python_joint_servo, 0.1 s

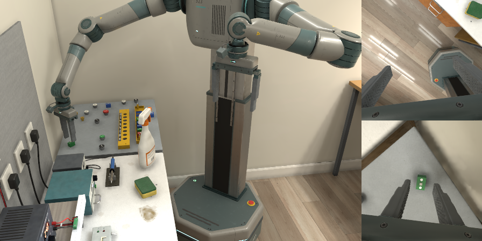R joints 60 54 -106 63 92 -46 14, 556 -555 50, 0 0 -100, -6 -100 0, 48. L joints 74 57 -66 123 88 -103 63, 501 304 443, 0 0 -100, 0 -100 0, 128. Torso joints 931. Base. Camera 1478 745 948, -73 -49 -48, -55 83 -1
right.servo_j([1.054, 0.946, -1.850, 1.100, 1.609, -0.810, 0.245])
right.gripper.move(0.048)
left.servo_j([1.291, 0.999, -1.155, 2.141, 1.538, -1.800, 1.107])
left.gripper.move(0.128)
torso.move(0.931)
base.move(0.000, 0.000, 0.000)

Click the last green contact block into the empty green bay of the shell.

right.servo_j([1.049, 0.939, -1.848, 1.089, 1.613, -0.808, 0.239])
